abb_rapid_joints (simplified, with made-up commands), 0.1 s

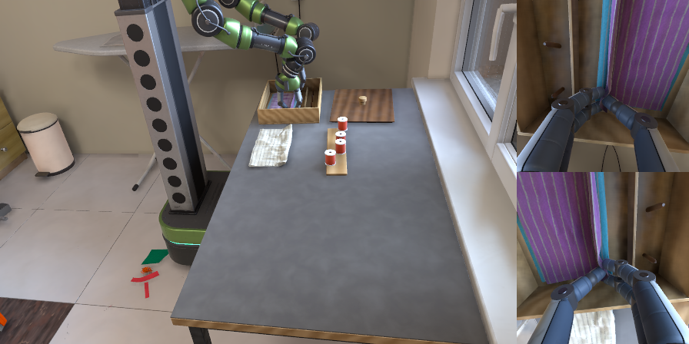R joints -18 10 60 10 -106 16, 415 -98 37, 5 0 -100, 100 2 5, 0, tips 0 -4 147, 12 7 148, -12 5 147. L joints -16 9 62 10 -106 17, 411 111 37, 5 1 -100, -100 -2 -5, 0, tips 0 7 147, 12 -6 148, -12 -5 147. Torso joints 757. Base. Camera 625 -1522 729, -21 81 -55, 98 18 -11
T_ROB_R: MoveAbsJ [-17.6,10.0,60.0,10.1,-105.7,15.9], v10, fine, tool0;
T_ROB_R: g_MoveTo 0.0;
T_ROB_R: Set_thumb [0.0,-4.5,146.5];
T_ROB_R: Set_index [11.5,7.3,147.9];
T_ROB_R: Set_middle [-11.5,5.1,147.0];
T_ROB_L: MoveAbsJ [-15.8,8.7,61.8,10.2,-106.2,16.7], v10, fine, tool0;
T_ROB_L: g_MoveTo 0.0;
T_ROB_L: Set_thumb [0.0,7.4,146.6];
T_ROB_L: Set_index [11.5,-5.8,147.9];
T_ROB_L: Set_middle [-11.5,-5.3,147.2];
Set_torso [757.1];
Set_base [0.0,0.0,0.0];

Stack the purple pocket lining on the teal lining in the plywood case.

T_ROB_R: MoveAbsJ [-17.6,10.0,60.2,10.1,-105.8,15.9], v10, fine, tool0;
T_ROB_R: Set_thumb [0.0,1.5,140.5];
T_ROB_R: Set_index [11.5,2.3,142.9];
T_ROB_R: Set_middle [-11.5,2.1,143.0];
T_ROB_L: MoveAbsJ [-15.9,8.7,61.8,10.2,-106.2,16.8], v10, fine, tool0;
T_ROB_L: Set_thumb [0.0,0.4,140.6];
T_ROB_L: Set_index [11.5,-1.8,142.9];
T_ROB_L: Set_middle [-11.5,-2.3,143.2];
